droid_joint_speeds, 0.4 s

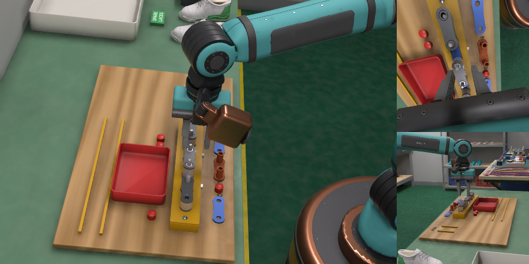R joints 1 3 97 0 80 -69, 684 -12 97, 0 0 -100, -93 38 0, 34. Camera 1132 930 972, -33 -70 -63, -93 35 10

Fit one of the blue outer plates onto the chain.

[0.19, -0.21, 0.33, 0.00, -0.11, -0.19, 0.69]
